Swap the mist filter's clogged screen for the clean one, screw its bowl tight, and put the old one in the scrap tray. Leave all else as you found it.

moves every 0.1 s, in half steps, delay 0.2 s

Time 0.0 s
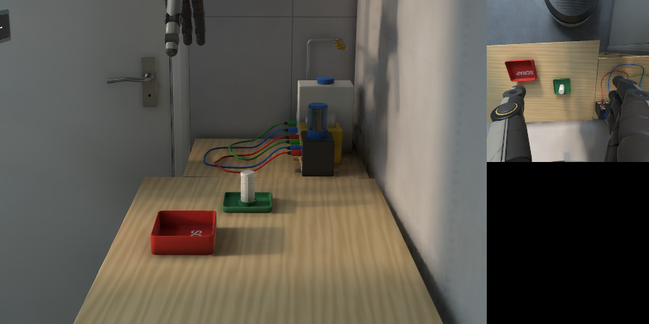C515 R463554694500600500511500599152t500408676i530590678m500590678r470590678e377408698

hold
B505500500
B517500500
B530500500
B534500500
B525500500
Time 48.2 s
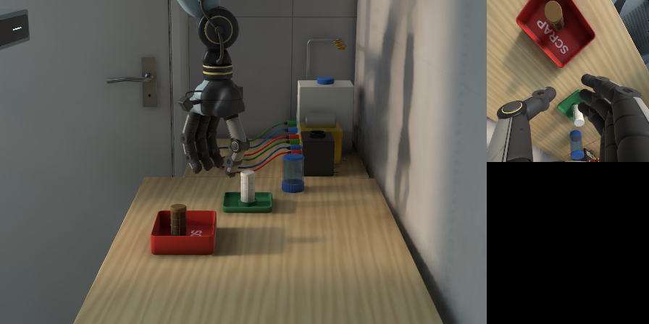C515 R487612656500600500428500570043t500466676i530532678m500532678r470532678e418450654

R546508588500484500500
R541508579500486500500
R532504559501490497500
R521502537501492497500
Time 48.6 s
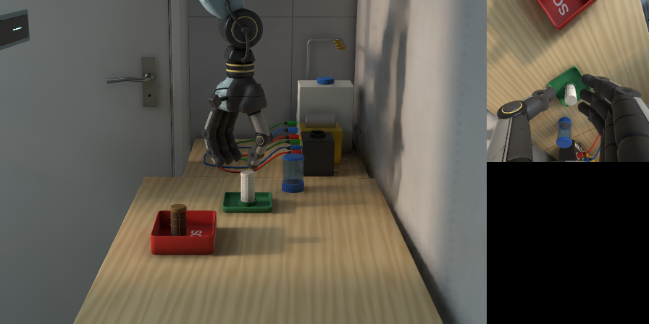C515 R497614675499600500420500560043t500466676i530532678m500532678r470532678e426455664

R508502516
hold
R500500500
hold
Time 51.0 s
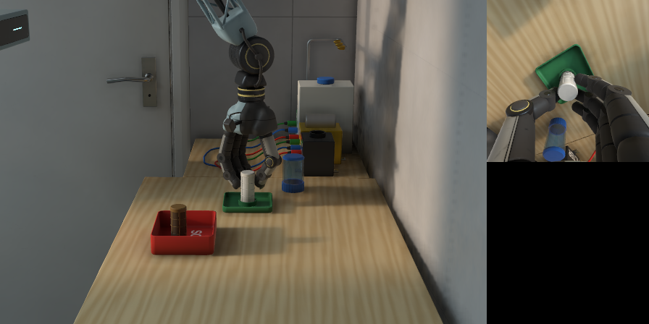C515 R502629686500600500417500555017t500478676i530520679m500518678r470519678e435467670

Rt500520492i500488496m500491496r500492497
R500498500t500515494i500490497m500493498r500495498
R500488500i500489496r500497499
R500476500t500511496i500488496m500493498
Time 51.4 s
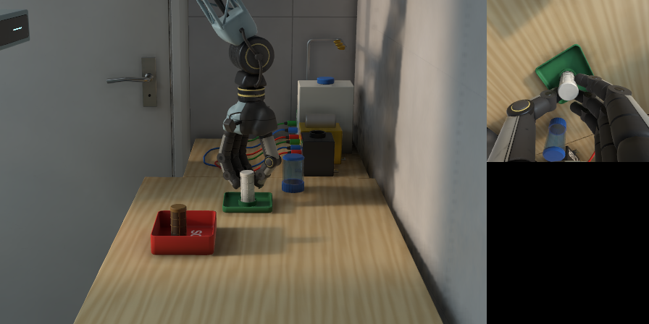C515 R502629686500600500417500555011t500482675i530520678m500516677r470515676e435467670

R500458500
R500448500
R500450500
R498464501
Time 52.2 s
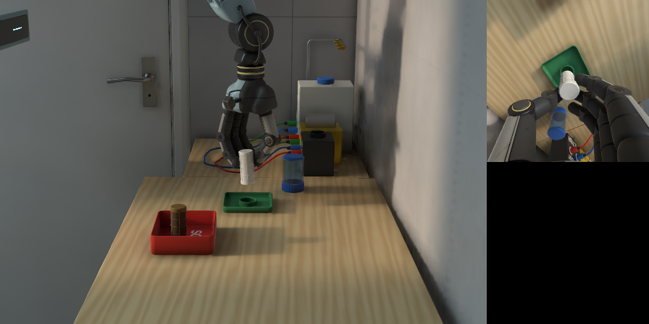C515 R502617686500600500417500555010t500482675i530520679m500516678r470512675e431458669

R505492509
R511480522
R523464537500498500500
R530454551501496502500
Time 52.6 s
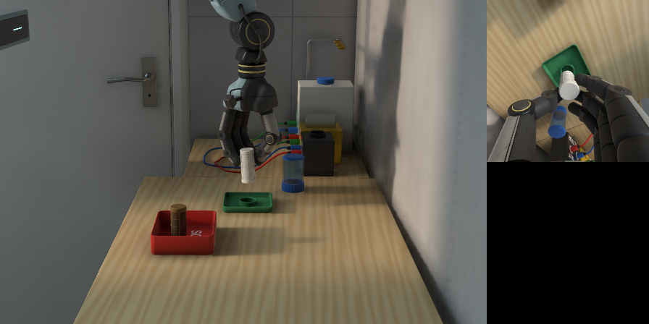C515 R503616687500600500417500555010t500482675i530520679m500516678r470512675e431458669

R538446565501494502500
R545444573500492500500
R549448583498490501500
R552454586499490503500
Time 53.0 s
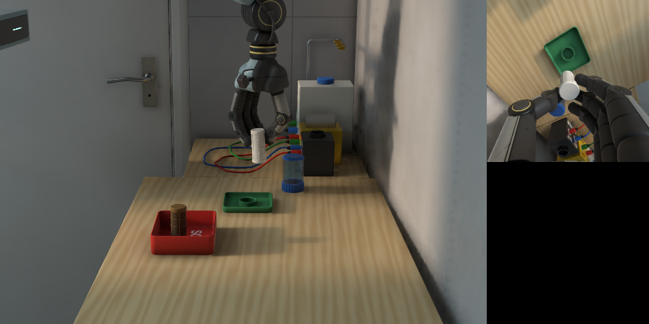C515 R510606698500600500415499553010t500482675i530520679m500516678r470512675e431455674

R555466589501488502500t500510496i500487495m500494498
R556476591501486502500
R556486593501484502500
R559490594499484503500
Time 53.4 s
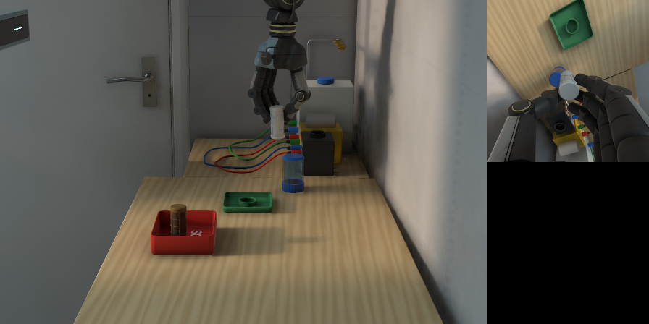C515 R521598716498600500411499546010t500482675i530520678m500516678r470512675e435457684

R557494595499484503500
R556496593499484503500
R556496593501484502500t500512495i500486495m500492497r500499500
R556500591500484500500t500514494i500485494m500491497r500498499
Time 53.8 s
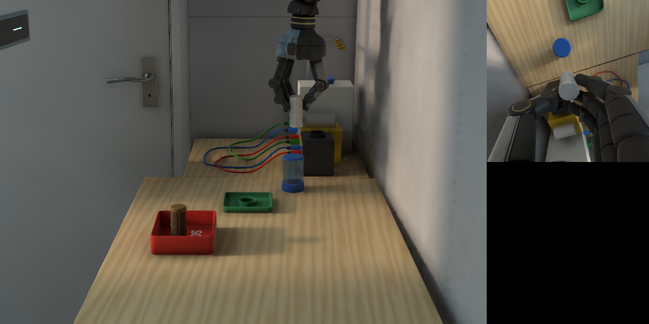C515 R533596735496600499406497535010t500482675i530520678m500516678r470512675e442467696

R547512579500486500500t500516493i500484494m500490496r500497499
R538526563500488500500
R525534536m500491497
R511532515499496498500t500515494
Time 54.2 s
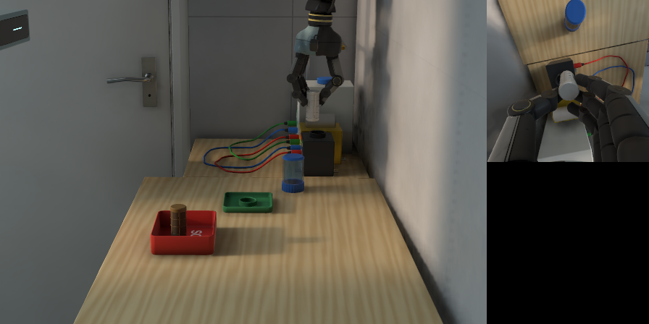C515 R543597753494600498403495525010t500482674i530520678m500515677r470510675e448481711

R501518504t500513495i500485494m500492497r500501500
R500506500t500509497i500487495m500494498r500503501
hold
Rm500495498
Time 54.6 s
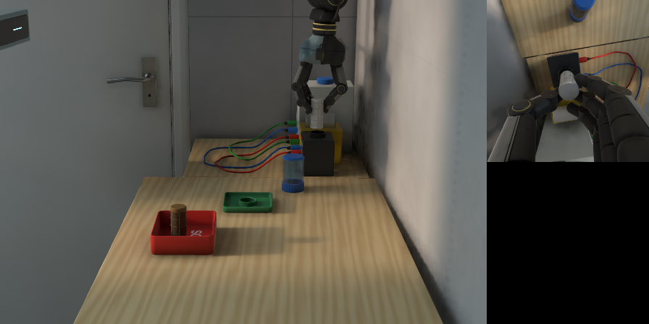C515 R545602756494600498403495522010t500482675i530520678m500515677r470509674e450490716

hold
hold
R499508498
R499518498501500497500
R499524498
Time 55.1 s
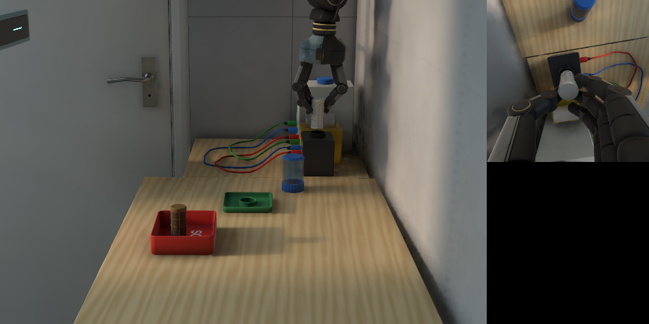C515 R546602756495600498403495522010t500482675i530520678m500515677r470512675e450489716

R499520498
R498520501
R498526501t500511496
R497528499t500513495i500486495m500493498r500499500
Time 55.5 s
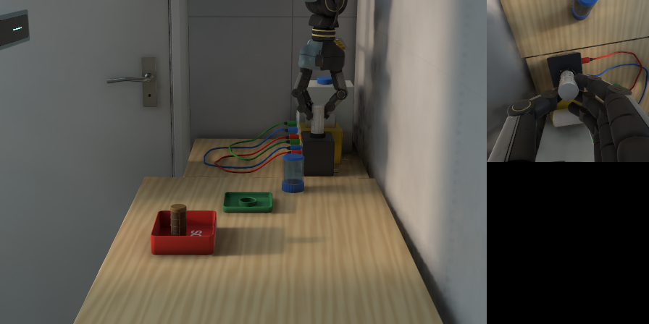C515 R546606756496600498403496522010t500482675i530520678m500515677r470512675e451491716

R497528499t500515494i500485495m500492498r500498500
R497522499t500516493m500492497r500497499
Ri500484494r500498499
R499518496t500514494m500495498
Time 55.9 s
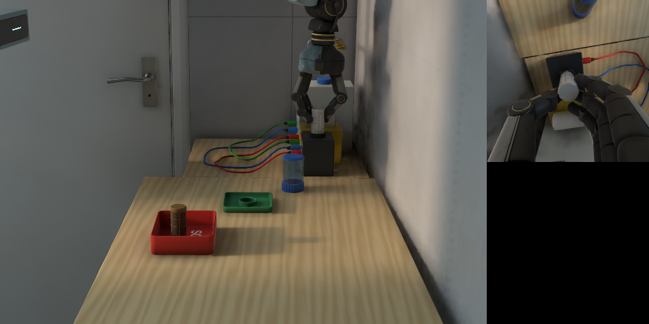C515 R546609756496600498403497522008t500483674i530519677m500514677r470511675e451493716

hold
hold
R499514498t500507497i500491497m500497499
Rt500499500i500499500m500499500
R499512498i500500501m500501500r500501500
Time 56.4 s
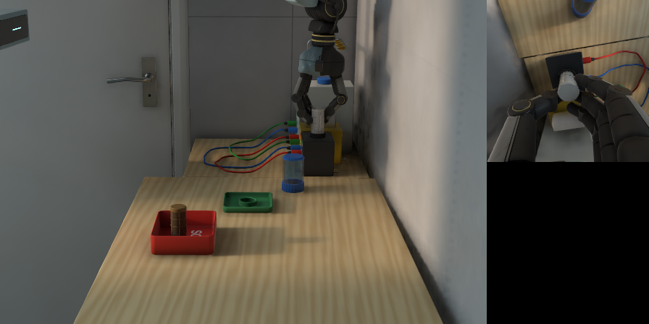C515 R546609756496600498403497522006t500484674i530520677m500513676r470509674e451493717

Rt500499500i500501500
R499502498t500499500m500502500r500502500
R499498498t500499500i500500499m500502500r500502500
R499498498t500495500i500504499m500506500r500506500
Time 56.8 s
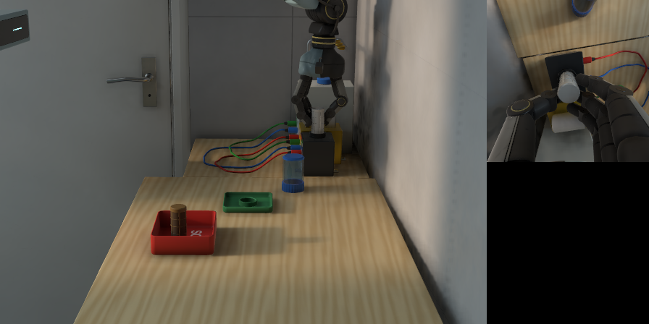C515 R546611757496600498403496522008t500482674i530522678m500514677r470510674e451494717

R499494498t500488501i500509500m500513501r500514502
R499482498t500482501i500512500m500515501r500518503
R500468500t500483502i500512501m500515501r500518503
R500450500t500486501i500511501m500513501r500516502
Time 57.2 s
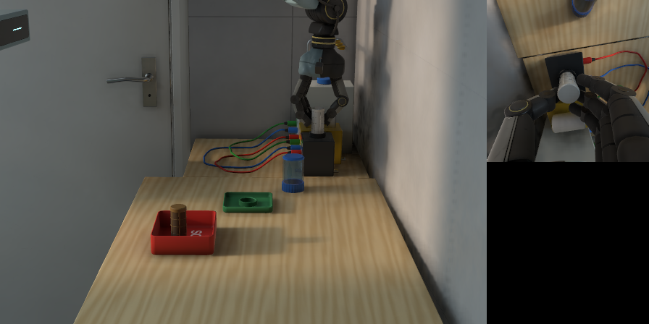C515 R546610756496600498403496522019t500477674i530526677m500520677r470516675e451494716

R497436499t500489501i500511501m500513501r500514501
R497426497i500507500m500509500
R494430487500502500500r500506500
R482452458500506500500i500500499
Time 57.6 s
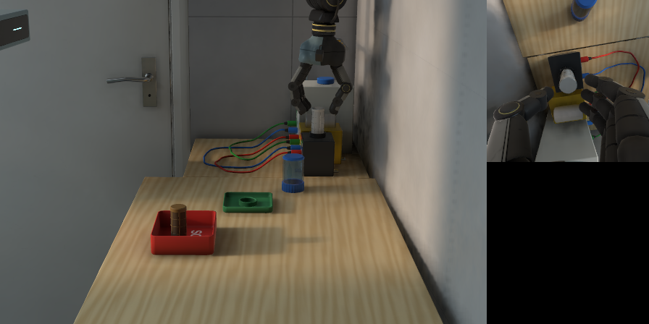C515 R546601756496600498403497522054t500460676i530540678m500537678r470537678e450487715

R468480422502510499500i500499500
R458502400502512499500
R455512397501512497500
R454520399501512497500
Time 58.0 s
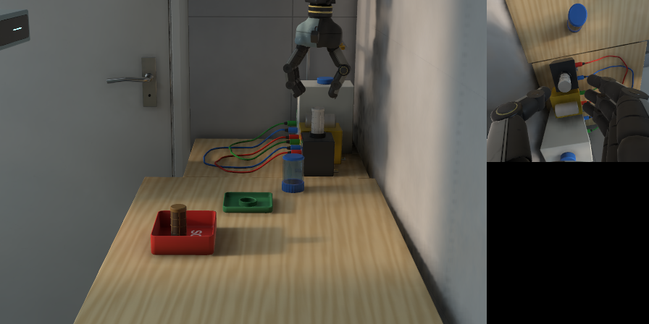C515 R542591748497600499403497526063t500456676i530543678m500542678r470542678e446475708

R456524399501512497500
R462540403500510500500
R466558416500510500500
R477574442
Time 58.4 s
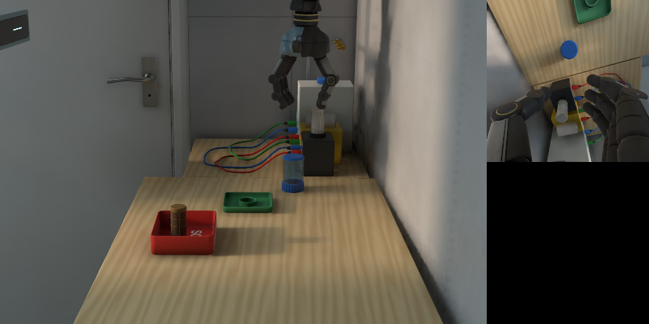C515 R533594727499600500406499534063t500456676i530542678m500542678r470542678e441465693

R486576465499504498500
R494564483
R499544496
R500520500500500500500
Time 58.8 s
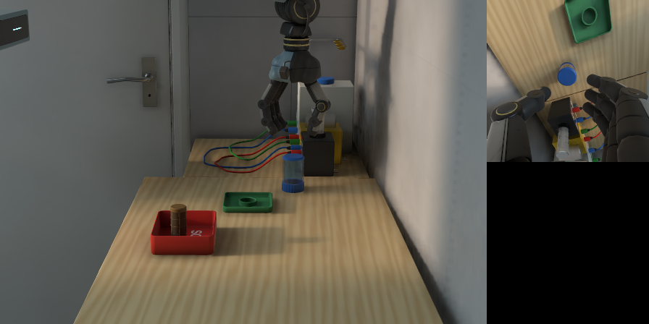C515 R528608714500600500408500539063t500456676i530542678m500542678r470542678e441468686

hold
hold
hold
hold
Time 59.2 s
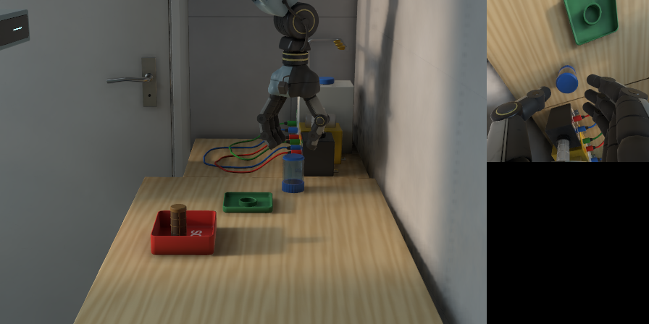C515 R528614713500600500408500539063t500456676i530542678m500542678r470542678e442472685

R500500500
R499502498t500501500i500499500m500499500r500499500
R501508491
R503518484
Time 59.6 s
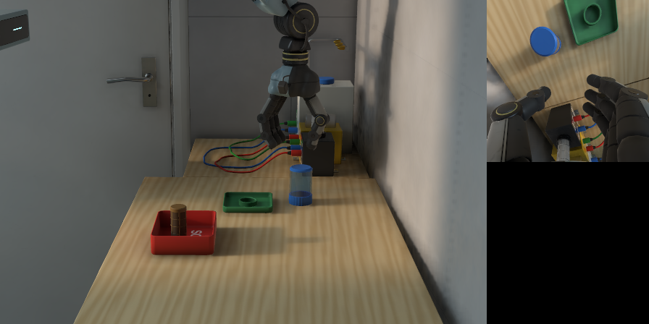C515 R528614713500600500408500539063t500456676i530542678m500542678r470542678e442472685

R503536482
R500550487
R500558494
R502556499
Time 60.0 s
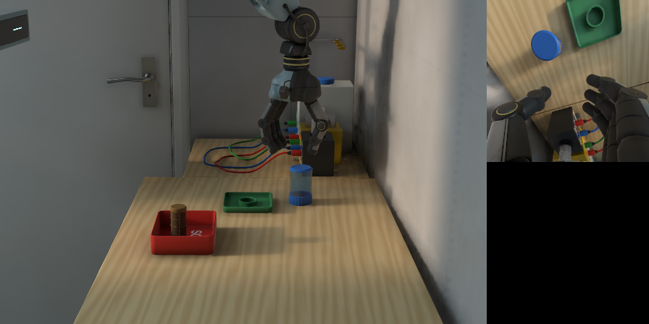C515 R528618711500600500408500539062t500456676i530542678m500542678r470542678e443475684

R500548500
R498534501
R500518500
hold
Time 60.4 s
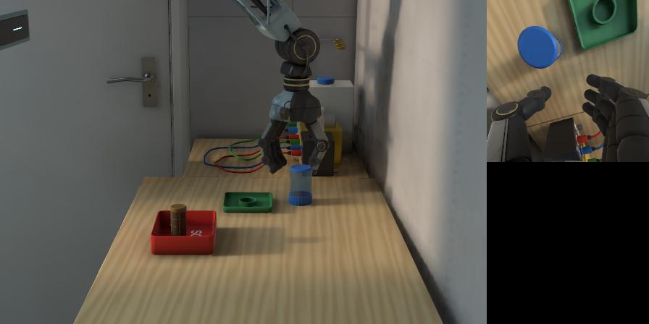C515 R528629710500600500408500539062t500456676i530542678m500542678r470542678e446483685

hold
hold
R499484498
R499468498
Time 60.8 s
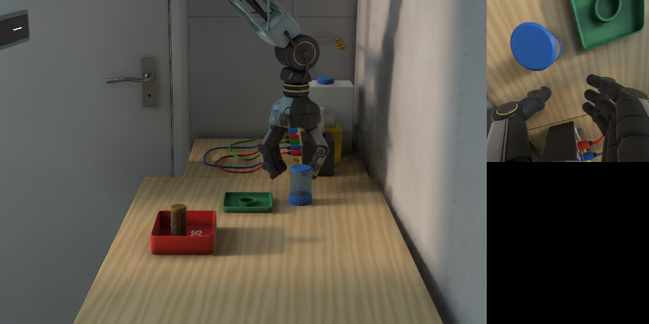C515 R528631710500600500408500539062t500456676i530542678m500542678r470542678e446484685

R500442500
R498428494
R504428467500506500500
R506442437500512500500
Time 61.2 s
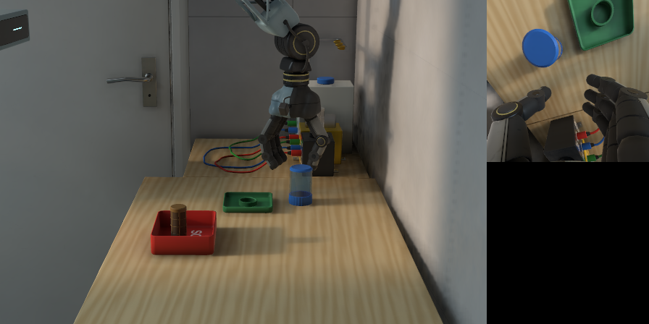C515 R528623710500600500408500539062t500456676i530542678m500542678r470542678e445480684

R508468417501514502500
R508490415501514502500
R508502434500510500500
R506502456500506500500
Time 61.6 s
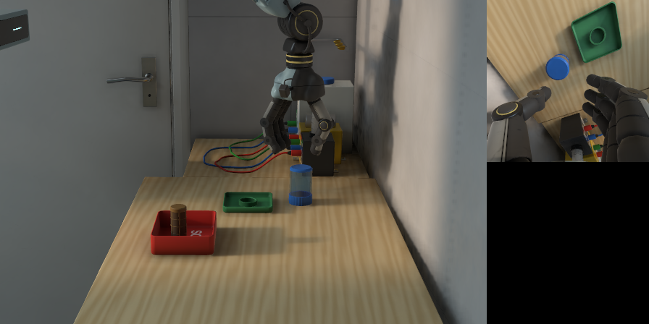C515 R529613697500600500411500546062t500456676i530542678m500542678r470542678e441472678

R501502478
hold
hold
hold
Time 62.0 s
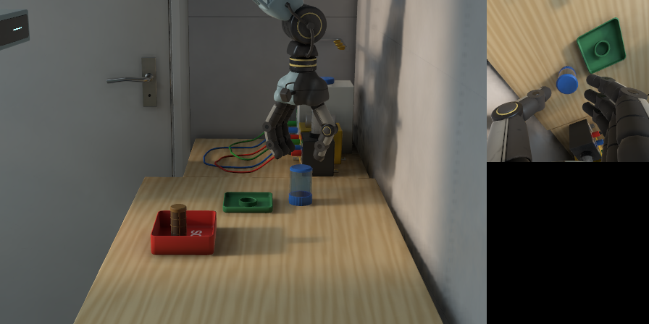C515 R530614689500600500413500550062t500456676i530542678m500542678r470542678e440474673

hold
hold
R500510500
R501524502
R501540502
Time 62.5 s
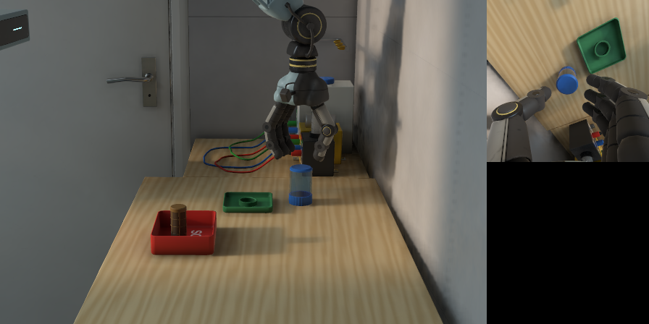C515 R530614689500600500413500550062t500456676i530542678m500542678r470542678e440474673

R503550501
R501554502
R501554502
R500544500
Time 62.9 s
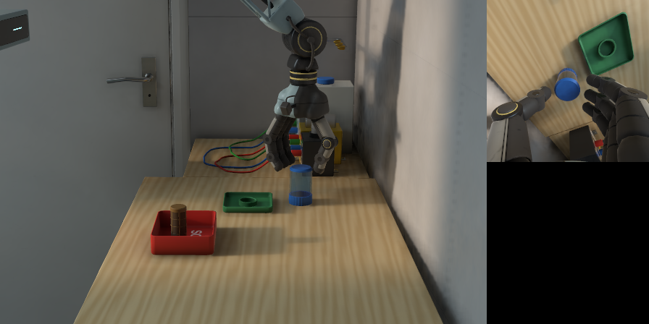C515 R531623689499600500413499550062t500456676i530542678m500542678r470542678e442479674

R500532500
R500516500
hold
hold
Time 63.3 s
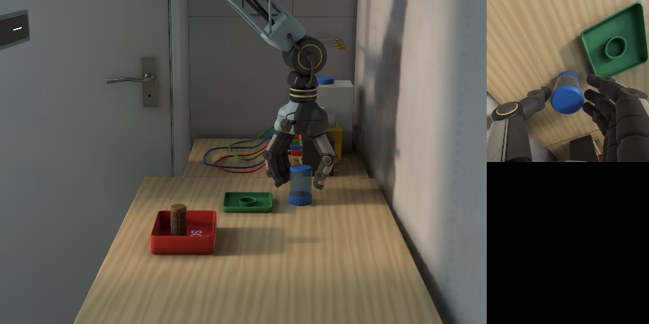C515 R531631690500600500413500550062t500456676i530542678m500542678r470542678e444486674

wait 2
Rt500502500i500498500m500498500r500498500
Rt500506500i500494500m500495500r500495500
Rt500509500i500491500m500492500r500492500
Rt500511500i500489500m500490500r500490500
Rt500511500i500489500m500489500r500489500
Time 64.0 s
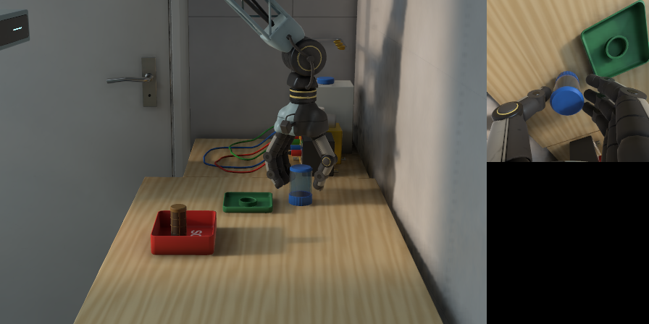C515 R531631690500600500413500550059t500458676i530540678m500540678r470540678e444486675

Rt500503499i500499500m500499500r500499500
Rt500504498i500501499m500498499r500501500
Rt500507497i500501499m500495498r500501499
R500498500i500499499
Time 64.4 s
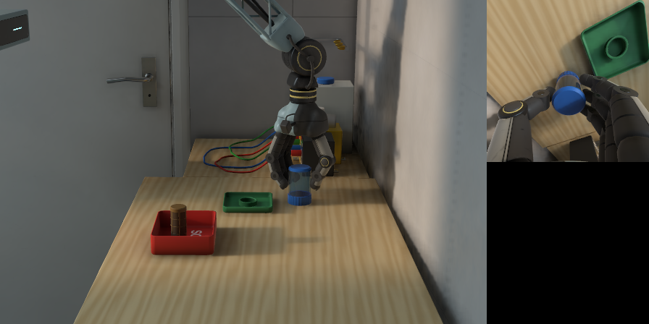C515 R531631690500600500413500550046t500466677i530529678m500534679r470530678e444486675

R500486500t500508498i500497499m500492498r500497499
R500470500
R500444500m500491498
R497424499t500506499i500498500
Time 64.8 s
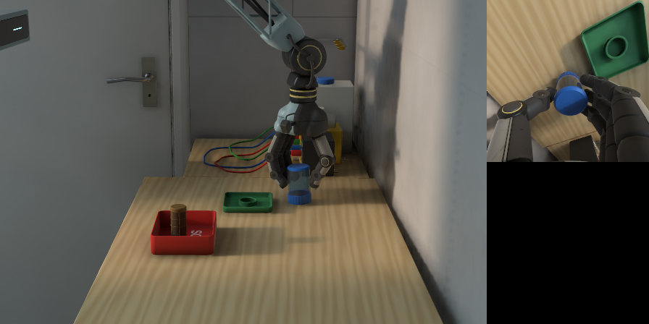C515 R531630690500600500413500550045t500468675i530530677m500536678r470530677e444486674

R499402498m500490498
R498394501t500507499
R503390509500498500500
R504392518501494502500
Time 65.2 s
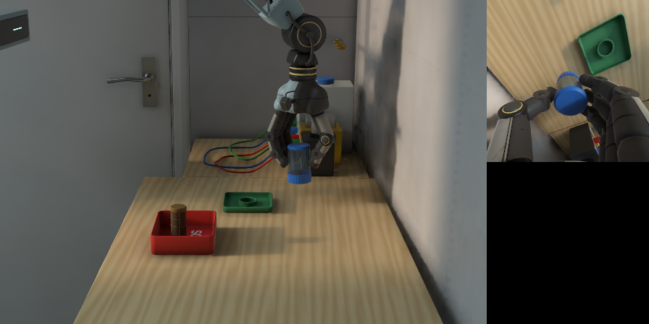C515 R531616689500600500413500550045t500468675i530528677m500536678r470529677e440475674

R508400537501488502500
R513414559501480502500
R517438583500472500500
R519462597500466500500
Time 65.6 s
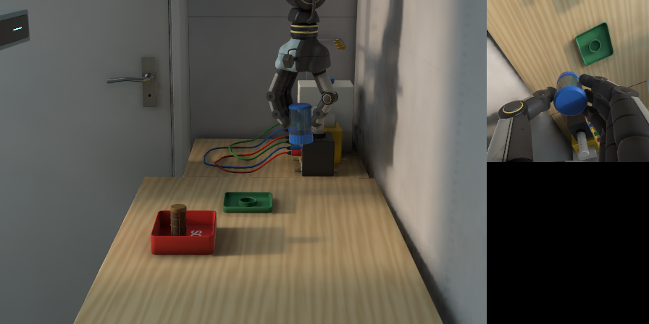C515 R532594693500600500411500546045t500468676i530528677m500536678r470529677e435462675

R521484601500462500500
R522498604500462500500
R521506602500464500500
R520506605500464500500
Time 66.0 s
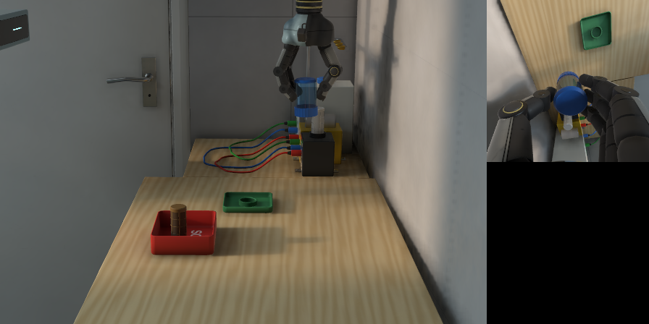C515 R535584712500600500403500524045t500468676i530528677m500536678r470529677e437461683

R519506603500462500500
R521506602500462500500
R519506595500466500500
R516506581499472498500
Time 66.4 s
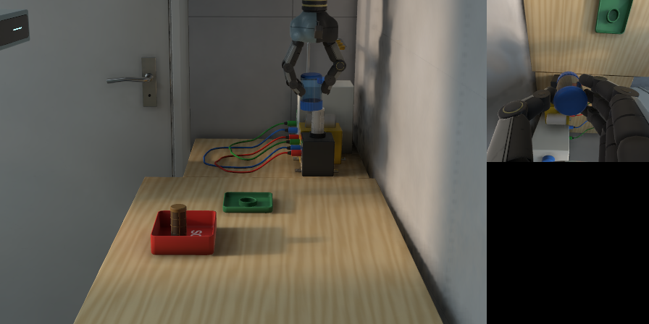C515 R540585733499600500400499498045t500468676i530528677m500536678r470529677e442468694

R513504559501478497500
R507502540502486499500
R504500520502494499500
hold
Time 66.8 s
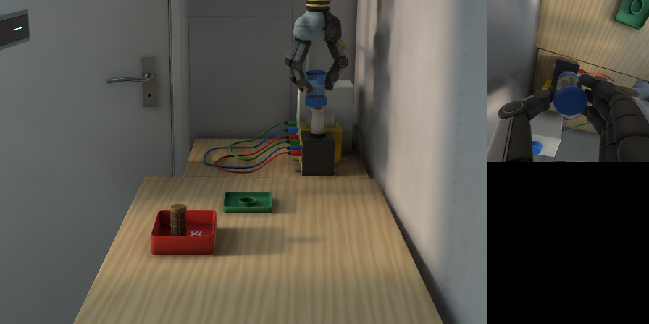C515 R543587750500600500403500477045t500468676i530528677m500536678r470529677e446475704

hold
hold
hold
R501510502
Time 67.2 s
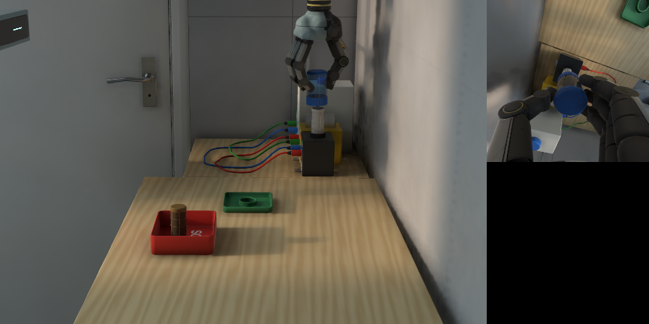C515 R544587752500600500403500474045t500468676i530528677m500536678r470529677e447476706

R503524503
R505542503
R503554501
R500558500
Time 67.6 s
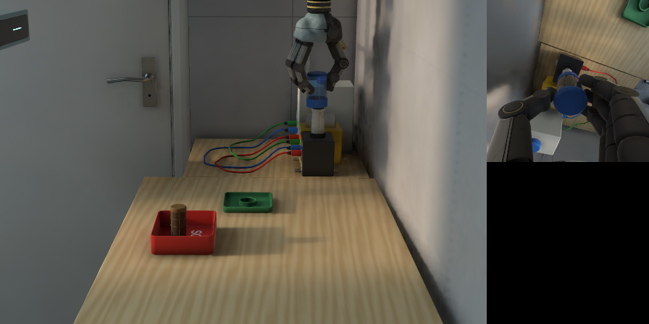C515 R544589753500600500403500474045t500468676i530528677m500536678r470529677e447477706

R500556500
R500546500
R500534500
R500524500
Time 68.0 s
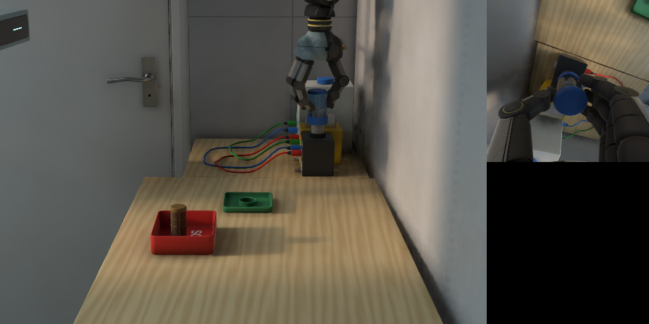C515 R545600753500600500403500474045t500468676i530528677m500536678r470529677e449484707

R500518500499502498500i500497500m500489498r500499500
R498512501500518500500
R497506499500538500500
R497506499500564500500i500499500m500491498
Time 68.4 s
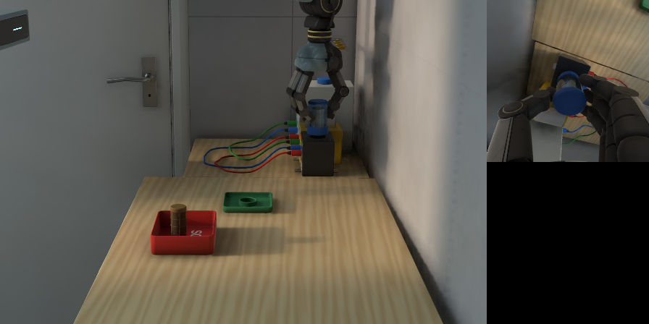C515 R545606753500600500403500474044t500467676i530527677m500535678r470529677e450488708

R497506499500582500500
R496506499501592502500
R495506497501594502500
R495506497501594502500t500510498i500501500m500493499
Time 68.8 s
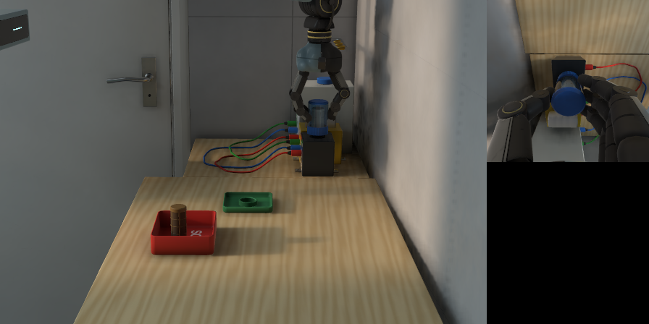C515 R545606753501600500401501514044t500466676i530526677m500534678r470528677e450486711

R494506500501594502500
R492506501501594502500
R490504501501596504500e500496519
R491506503501596504500
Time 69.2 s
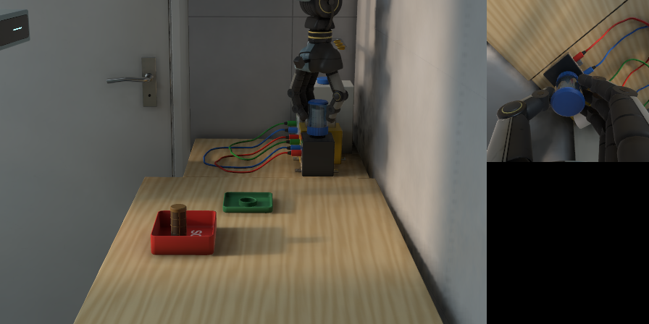C515 R546606752501600500431501572044t500465676i530526677m500533678r470528677e449484716

R491506503501598504500
R489504504501598502500
R487506506501598502500
R488506508501598502500
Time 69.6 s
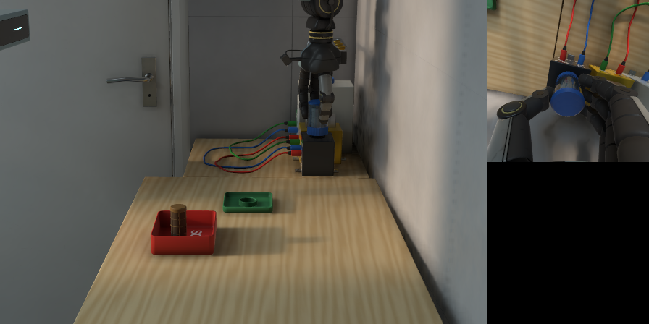C515 R546606752501600500492500600045t500465676i530527677m500533678r470528677e448482720

R491504509503598501500
R491504509503598501500
R491504511503596501500
R494504513501596502500
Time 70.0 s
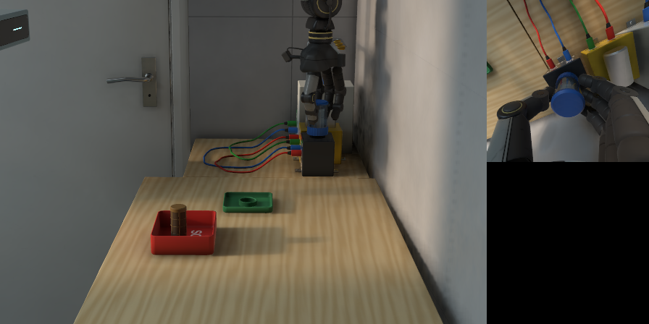C515 R546607751501600499557500582045t500465676i530527677m500533678r470528677e447481725

R494504513501598502500
R496504514503598501500
R497502511502598499500
R499502509502598499500
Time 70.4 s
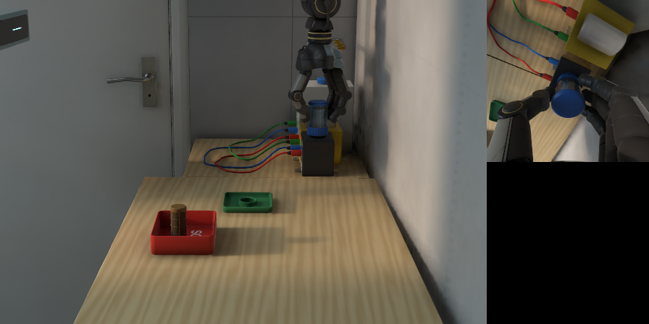C515 R545607751500600499596500527045t500466676i530527677m500534678r470528677e446480732

R501500508500598500500
R501500508501598502500
R500502506500598500500
R499500504502598499500t500507498i500499500m500489498
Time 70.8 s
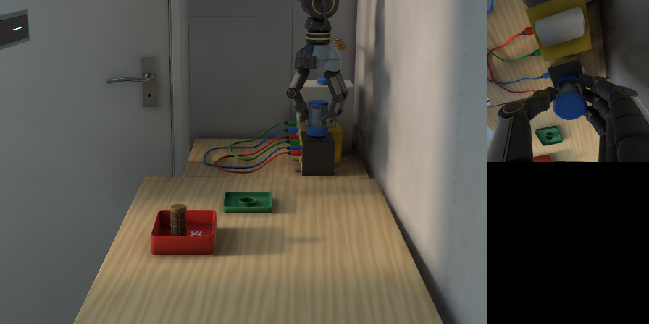C515 R544607752500600500591500459045t500467676i530527677m500536678r470528677e445480738

R499500504502596499500
R501502502501598502500
R499500503501598502500
R499500503500598500500
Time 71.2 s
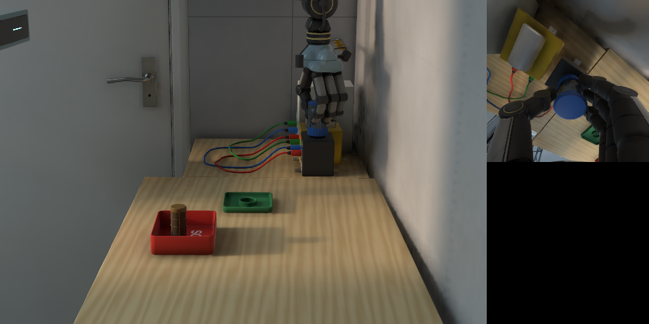C515 R545607752500600500544500410045t500468676i530526677m500537678r470528677e444481743

R498500501500596500500
R498500501501596502500
R496500501501596502500
R496500501500596500500
